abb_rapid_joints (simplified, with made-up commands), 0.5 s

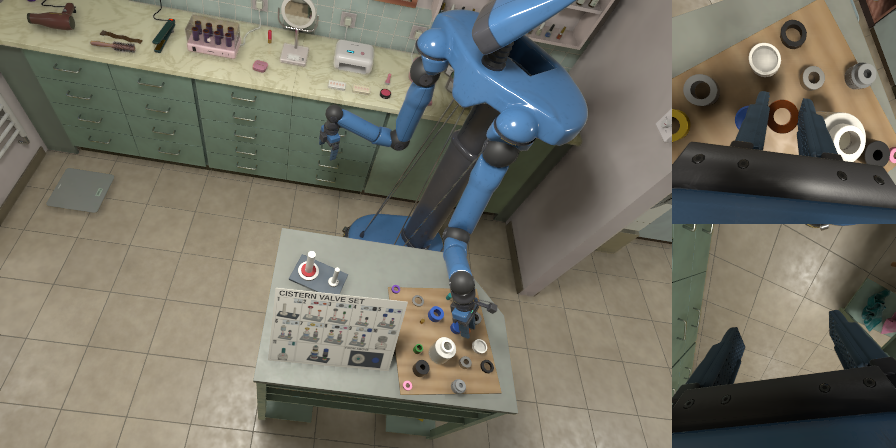R joints 34 -6 118 0 -112 -34, 335 -389 837, 0 0 -100, 0 100 0, 94. L joints 42 18 107 -30 -107 -124, 365 619 967, -15 51 -85, 93 36 6, 33. Torso joints 673. Base. Camera 1170 714 2287, -38 -41 -83, -86 49 15
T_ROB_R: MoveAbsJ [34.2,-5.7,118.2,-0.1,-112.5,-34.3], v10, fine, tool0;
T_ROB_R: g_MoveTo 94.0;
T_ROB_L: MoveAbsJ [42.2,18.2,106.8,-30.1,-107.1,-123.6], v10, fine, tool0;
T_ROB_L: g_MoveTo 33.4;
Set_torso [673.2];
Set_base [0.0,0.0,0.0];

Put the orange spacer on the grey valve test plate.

T_ROB_L: MoveAbsJ [27.1,9.7,121.2,-32.1,-110.9,-122.0], v300, fine, tool0;
T_ROB_L: g_MoveTo 0.0;
Set_base [-0.1,0.0,0.0];
